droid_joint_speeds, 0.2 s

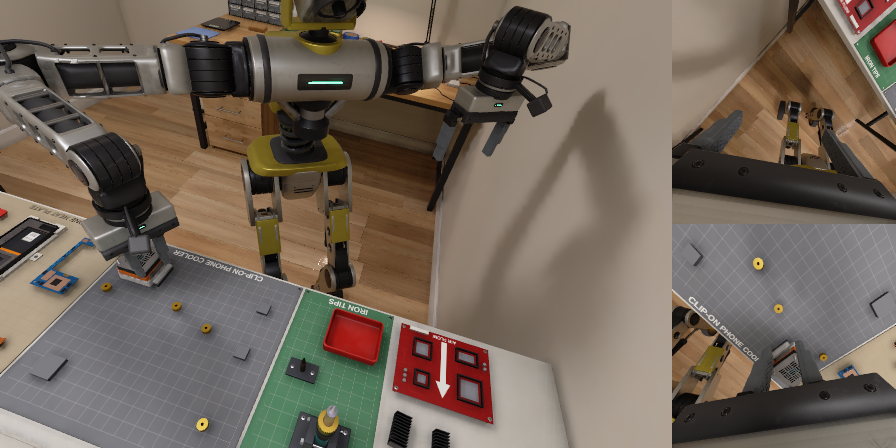R joints 110 86 -112 122 -90 88 7, 334 -365 98, 0 0 -100, 48 -87 0, 32. L joints 129 62 -101 124 -61 100 -117, 319 231 260, 0 0 -100, -1 -100 0, 110. Torso joints 382. Base. Camera 741 -228 571, -64 31 -70, 32 94 13

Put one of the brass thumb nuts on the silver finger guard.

[0.47, -0.46, -0.59, -0.26, 0.14, -0.23, -1.68, 0.71, 0.01, 0.00, 0.00, 0.00, 0.01, 0.00, 0.00, 0.00, -0.002, 0.000, 0.000, 0.00]
